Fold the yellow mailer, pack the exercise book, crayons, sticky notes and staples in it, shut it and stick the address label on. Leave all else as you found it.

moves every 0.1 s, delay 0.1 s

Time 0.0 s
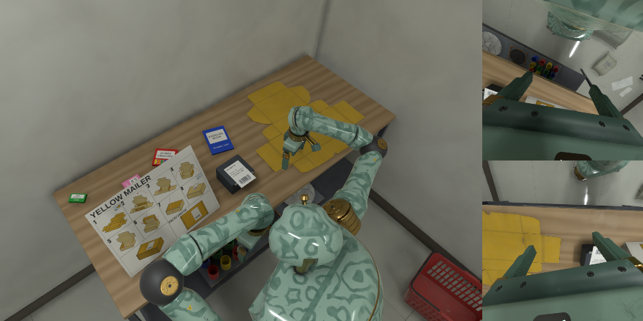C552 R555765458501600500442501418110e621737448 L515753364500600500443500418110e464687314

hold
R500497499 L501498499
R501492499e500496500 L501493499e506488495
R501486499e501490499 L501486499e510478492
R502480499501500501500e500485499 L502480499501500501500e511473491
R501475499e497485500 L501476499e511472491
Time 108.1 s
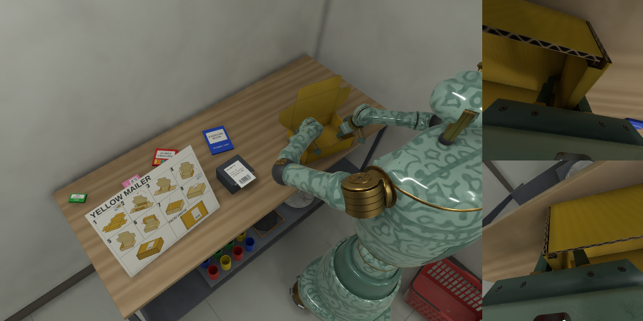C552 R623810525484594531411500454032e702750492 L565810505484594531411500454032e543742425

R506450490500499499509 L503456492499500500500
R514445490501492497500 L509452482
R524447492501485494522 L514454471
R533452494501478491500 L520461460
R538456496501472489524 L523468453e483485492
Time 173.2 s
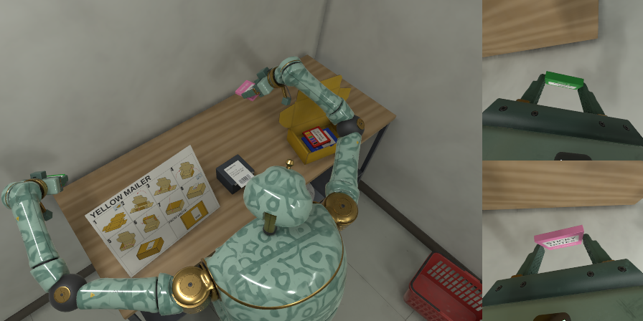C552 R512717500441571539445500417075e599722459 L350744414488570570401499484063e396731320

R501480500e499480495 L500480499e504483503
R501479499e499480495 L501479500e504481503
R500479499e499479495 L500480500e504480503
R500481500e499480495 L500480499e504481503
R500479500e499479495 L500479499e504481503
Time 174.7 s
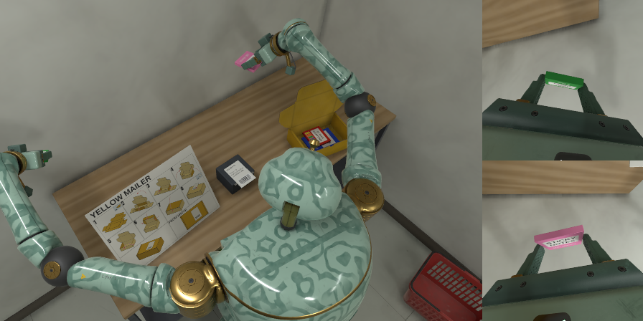C552 R511686500441571539445500417075e596689451 L350713414488570570401499484063e402701327

L500495500
R500499500
hold
R500497499500500500500
hold
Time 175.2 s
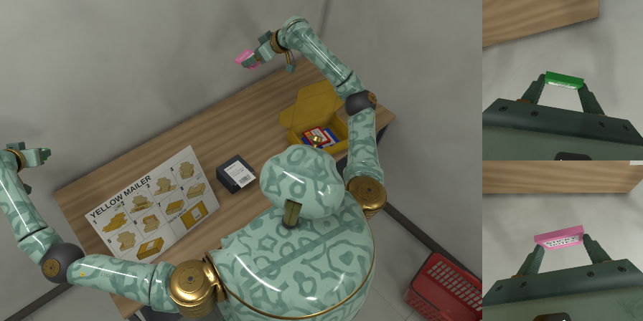C552 R511685501441571539445500417075e596687451 L350712415488570570401499484063e403699328

hold
B500498500
B501492500
B502484499
B503476499
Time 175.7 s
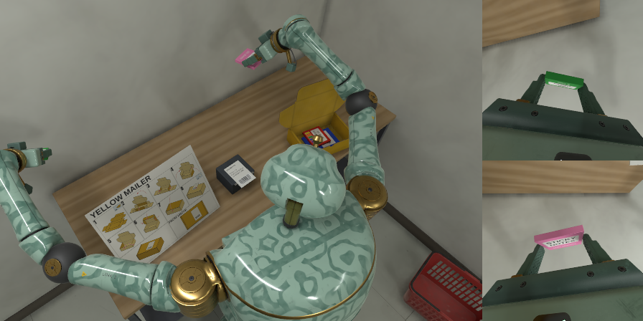C552 R512684501442571539445501417075e597686451 L351712415489570570401500484063e404699328

B504468498
B505461498
B506455498
B507449498
B507444497
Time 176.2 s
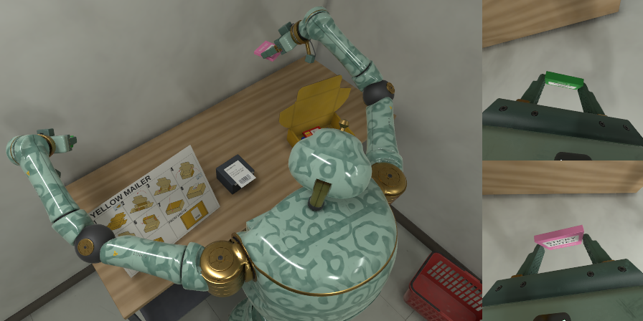C552 R530684514442571540444500417075e612686462 L368712429489570570401500485063e419699340

B508439497
B508436497
L501499500 B508433497
B508431496
B509431496
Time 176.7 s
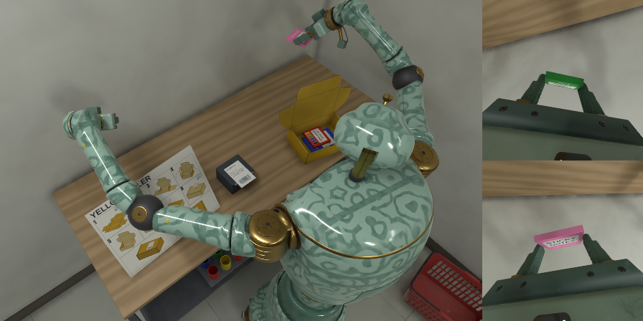C552 R560684535442571540443500418075e640686481 L397712452490570570401500486063e445699361

B509431497
B509432497
L500499499500500499500 B508434497
B508437497
B508441497
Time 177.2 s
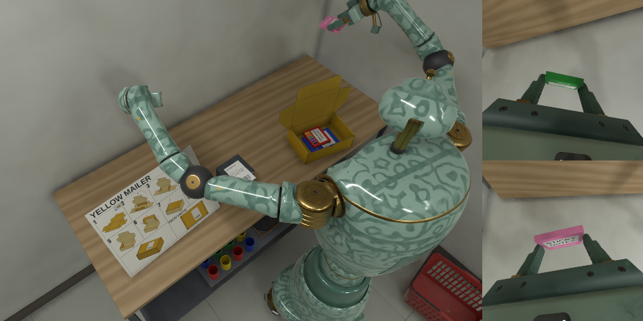C552 R592685557443571541442500418075e672686502 L428711476491571570401500487063e476699385

B507446497
B506452497
B505458498
B504465498
B504472499
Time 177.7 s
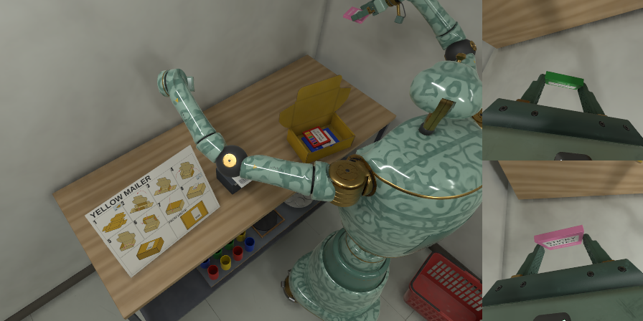C552 R616684572443571541441500419075e696686518 L451711493492571570401500488063e499699403

B503479499
B502487499
hold
L499500498500500500500
hold
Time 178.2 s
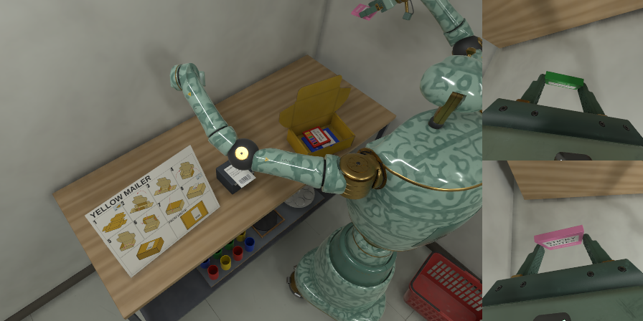C552 R623685577443571541441500419075e704686523 L457711498492571570401500489063e507699409

hold
hold
hold
hold
R500501497 L502501499
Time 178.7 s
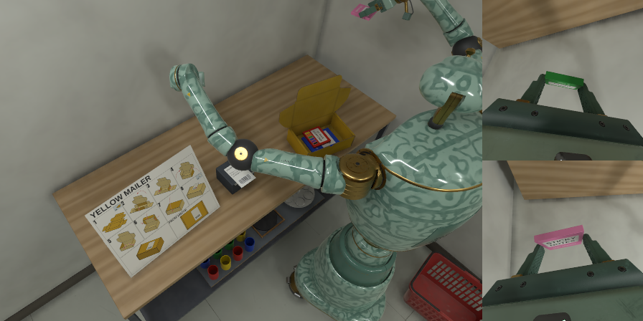C552 R622684577443571542441500419075e704686523 L457711498492571570401500489063e507699409

R500510485499504500500 L514509499500498500500
R500522471499508499500 L527519498500497500500
R500531459499512499500 L539528495500496500500
R500537453498514499500 L547533494500495499500
R499542452497516499500 L550535495499495499500
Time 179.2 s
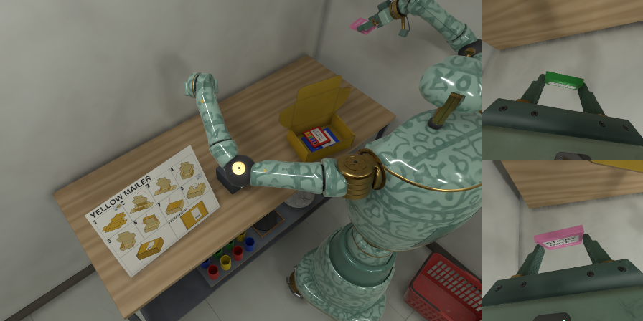C552 R622695563450572548431500428075e710689522 L469721497488571570401499483063e505704399

R497544454497517499500 L551536497499495499500
R494546456498515499500 L550536497500495499500
R491547458499512499500 L550536496500495499500
R488549461500509499500 L550535495500495499500
R486551465500507500500 L550535496500495499500
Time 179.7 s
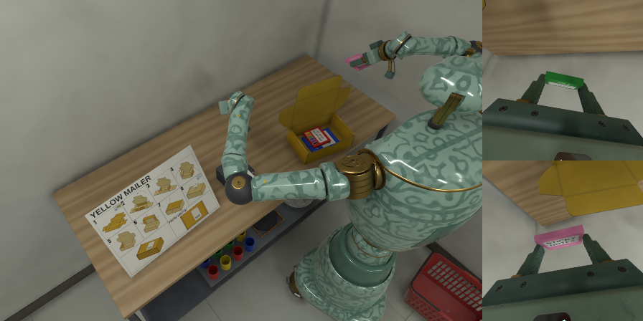C552 R619719539465573558414499448075e709691522 L496740496481571568404500473063e505710387

R484553468500505500500 L549536496500495499500
R482553471501503500500 L549535497499495500500
R480554474501502500500 L549535496499495500500
R479556478 L549535496500495499500
R477557483501501500500 L548534496500494499500
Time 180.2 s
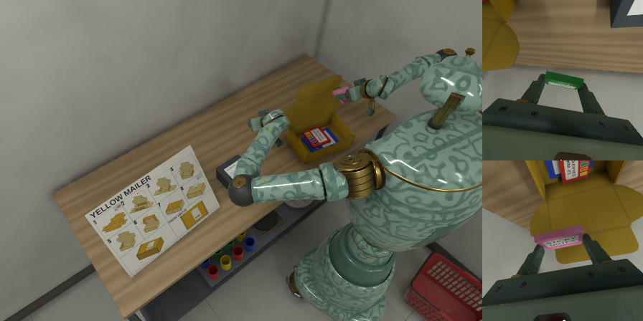C552 R609748524469572562411500455075e692702525 L522759494474571565407499463063e507719391

R476557487 L546533497500494500500e513530524
R476557490501500501500 L539527498500496500500
R476555492501500501500 L529520498500497500500
R480546495501500501500 L516511498
R485535497 L506503499
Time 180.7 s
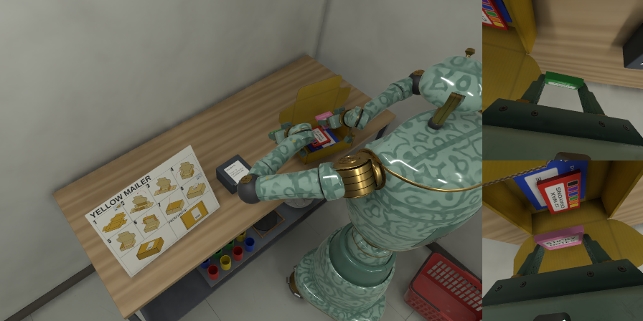C552 R597778517469571563410500456075e676723520 L542773493469571563410500456063e514734402

R492519499e492508495 L501500499
R497506500
hold
hold
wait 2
R498511504
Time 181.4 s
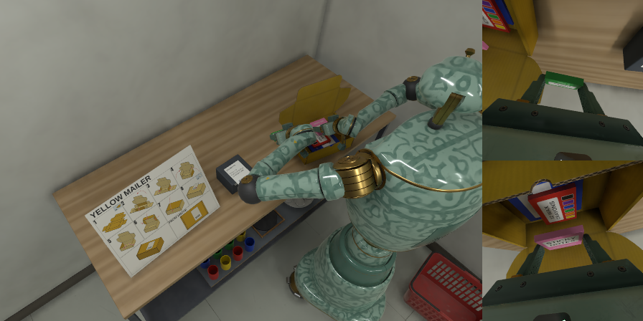C552 R593785516469571563410500456075e672728517 L543774493469571563410500456063e515735403

R495524507
R496531505e495511493
R499531502e495511493
R501525500e497510494
R501518499e498508495 L501500500501499500500
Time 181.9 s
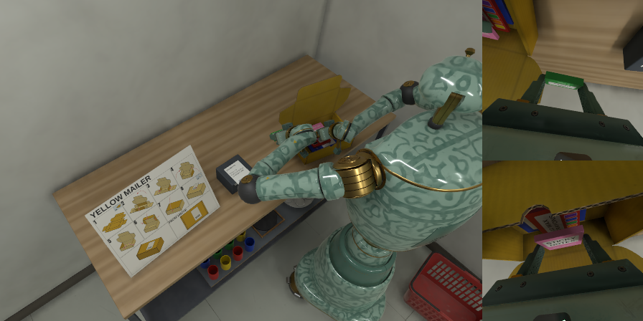C552 R592797519469571563410500456075e670732514 L543773493469571563410500456063e515735403

R500513499e498506496
R500510499e498505497 L500499499500500500500
R501506500 L500499499
R501502500500500500515
hold
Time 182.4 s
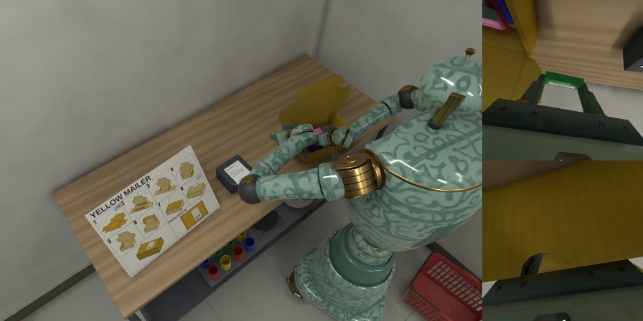C552 R592804518468571563410500455075e669735512 L543773493468571563410500456063e515735402

hold
hold
hold
hold
R500487500
R500472499
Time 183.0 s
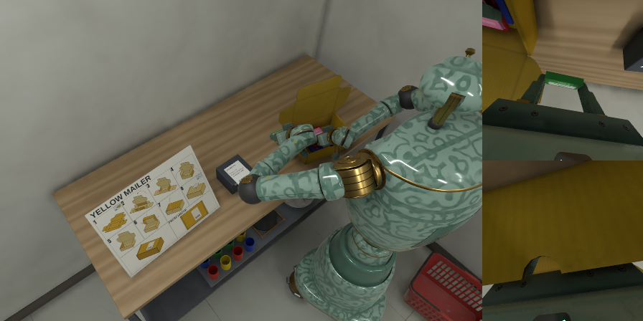C552 R592804518469571563410500455090e669736512 L543774493468571563410500456063e515735403

R501460497e504483509
R503455496e504481510
R508461496e507484509
R514472499e513488508 L503500501
R529480509e528487511 L516503506
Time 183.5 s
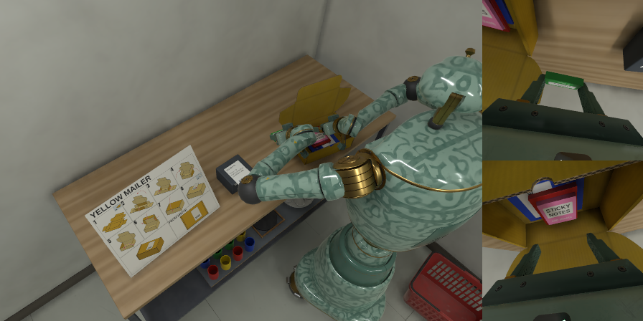C552 R594784517468571563411500455090e673728517 L543774493468571563410500456063e515735402

R543484519e545484512 L531506512
R552485526e556481510 L544509518
R554482527e561477505 L552510522
R554481526e563476499 L555511523
R552481525500501500500e562477493 L556511522
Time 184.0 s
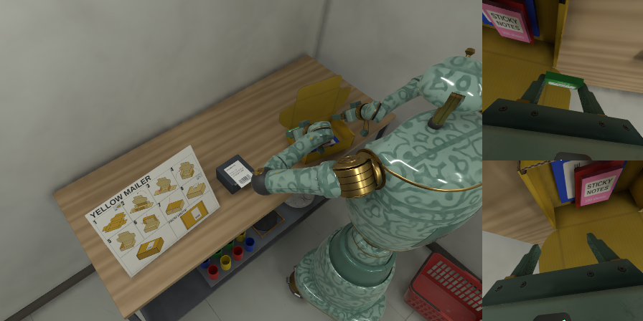C552 R618775529468571563411500455090e697719522 L563778502468571563410500456063e525745417

R544485521e552480490 L556511521
R533488516 L553511521
R518493509 L544508518e538507525
L533506513
L517503507
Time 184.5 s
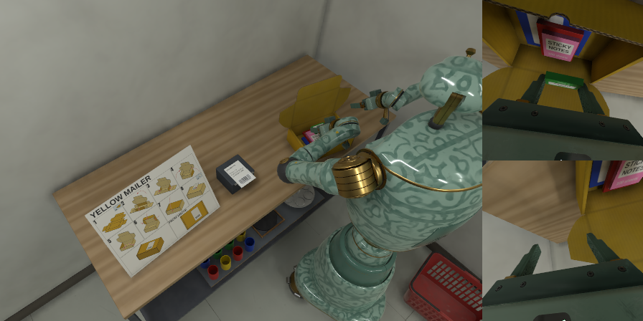C552 R636768538469571563410500456090e721710518 L590784514468571563411499455063e549754435

hold
hold
L500499499
L500502501
L498515506
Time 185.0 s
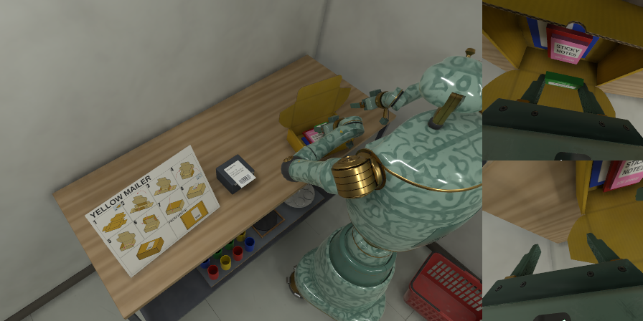C552 R636769538469571564410500456090e721709518 L593785515468571563410500456063e553754437

L496528510500501500500
L497533508e498498501
L499531503
L500523499
L500516498
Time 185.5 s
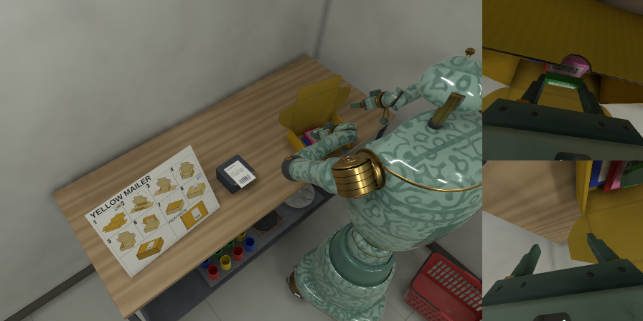C552 R636769538469571564410500456090e721710518 L591799518469571564410499456063e553754437

L500508499
L500502500500500500515
hold
hold
hold
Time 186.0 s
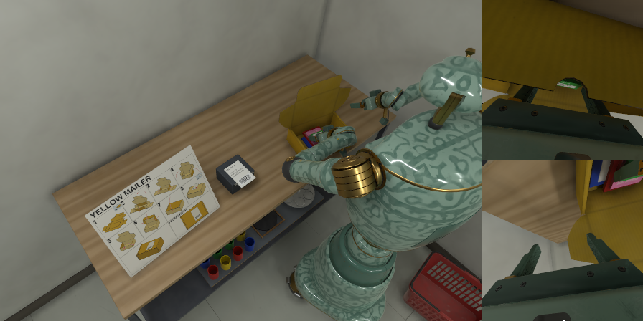C552 R636769538469571564410500456090e721710518 L591802518469571564410500456078e554755437

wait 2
R496490507497489495493 L500488499
R492480513495478490485 L501475498e495495503
R490476515494472488500 L502463495
R491479513494471488491 L502455492500501500496
R492482512495471489500 L495450489499508499500e482491498
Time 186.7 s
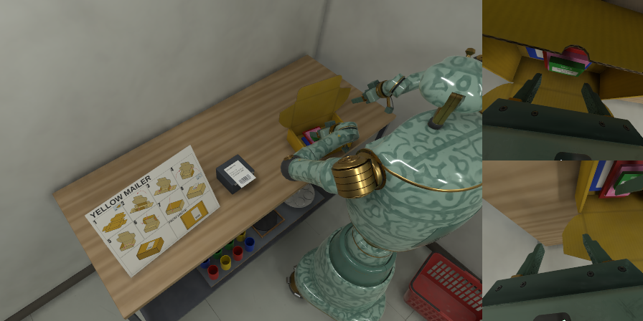C552 R633763542463578550425507434075e723701518 L592792517469570564410500456078e552754437

R493485510495470490489 L486449489498515500494e464480495
R493488507496469490500 L477455488498522500500e449471488
R494491506496469491495 L471463487498527499494
R495493506496469492500 L468468485498530499500
R494494506495469493496 L466469485498531500492
